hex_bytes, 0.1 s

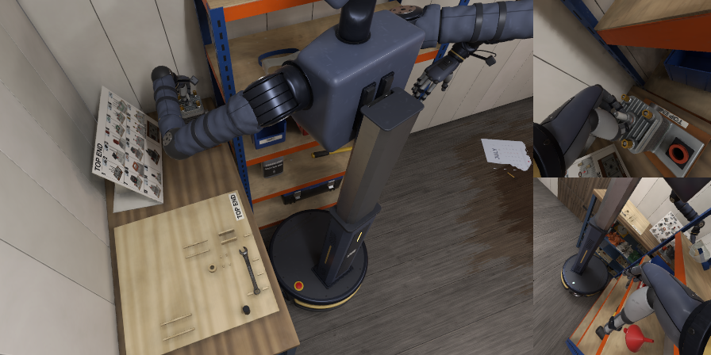R 580 893 949, 0 100 0, -88 0 -47, 96, tips 15 -12 123, 21 106 124, 4 106 125, -13 107 122, -28 104 102. L -354 947 1018, 0 100 -1, -11 -1 -99, 7, tips 15 -32 124, 15 -62 126, 7 -45 63, -10 -42 56, -22 -42 51. Base. Camera 1135, -3 83 55, 100 4 0

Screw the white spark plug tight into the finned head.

8008008008008008000008008008008008008008008008008008008008008008007FB802802800800863FFF800800800800800800800800800800800800800800800800800800
